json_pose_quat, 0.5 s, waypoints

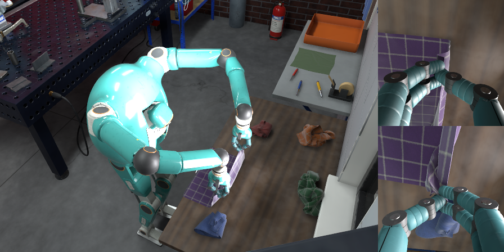R 498 -162 886, 1 0 -100, 98 18 1, 0, tips 0 -3 142, 12 5 146, -12 4 145. L 501 115 891, 0 0 -100, 100 0 0, 0, tips 0 1 142, 12 -4 144, -12 -4 146. Base. Camera 769 -917 2078, -33 63 -70, 90 43 -4
{"right": {"position": [0.498, -0.162, 0.886], "rotation": [0.003, 0.640, 0.769, 0.003], "gripper": 0.000, "thumb": [0.000, -0.003, 0.142], "index": [0.012, 0.005, 0.146], "middle": [-0.012, 0.004, 0.145]}, "left": {"position": [0.501, 0.115, 0.891], "rotation": [0.003, 0.708, 0.707, 0.000], "gripper": 0.000, "thumb": [0.000, 0.001, 0.142], "index": [0.012, -0.004, 0.144], "middle": [-0.012, -0.004, 0.146]}, "base": [0.000, 0.000, 0.000]}

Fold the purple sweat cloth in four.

{"right": {"position": [0.444, -0.160, 0.881], "rotation": [0.002, 0.640, 0.768, 0.000], "thumb": [0.000, 0.014, 0.132], "index": [0.012, -0.011, 0.138], "middle": [-0.012, -0.010, 0.138]}, "left": {"position": [0.441, 0.120, 0.886], "rotation": [0.001, 0.707, 0.707, -0.001], "thumb": [0.000, -0.014, 0.133], "index": [0.012, 0.009, 0.138], "middle": [-0.012, 0.013, 0.137]}}
